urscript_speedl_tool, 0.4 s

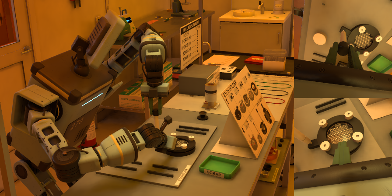R 71 777 1563, 44 56 70, 85 -1 -53, 0. L 7 663 1657, 0 100 -1, 98 0 -22, 25. Base. Camera 832, -2 34 94, 100 5 0

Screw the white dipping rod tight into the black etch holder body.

speedl(in_tool([0.000, 0.000, 0.000, 0.00, 0.00, 0.00]), a=5) # right
rq_move(255) # right
speedl(in_tool([0.005, -0.001, 0.020, 0.00, 0.00, 0.00]), a=5) # left
rq_move(210) # left
set_base([0.000, 0.000, 0.000])
